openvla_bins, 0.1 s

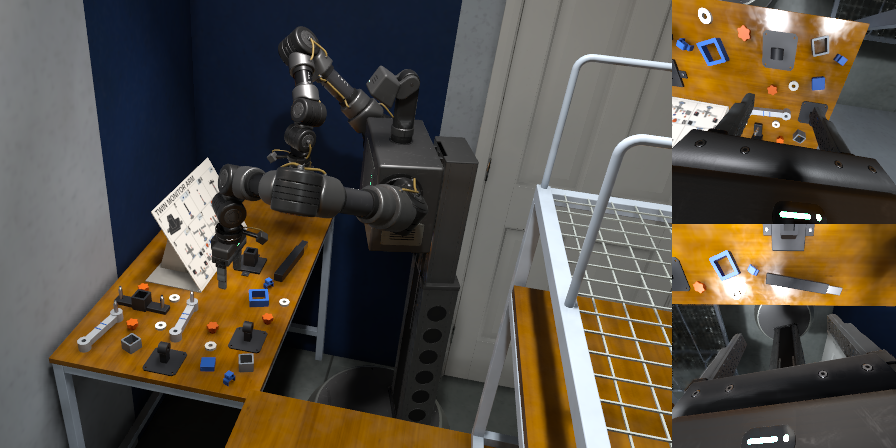R -121 -76 1956, -7 86 50, -5 -51 86, 110. L -280 133 1650, -9 82 57, -30 52 -80, 76. Base. Camera 2013, 7 -86 -50

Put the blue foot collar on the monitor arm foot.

128 128 128 128 128 128 255 132 131 148 131 144 142 176 128 128 128
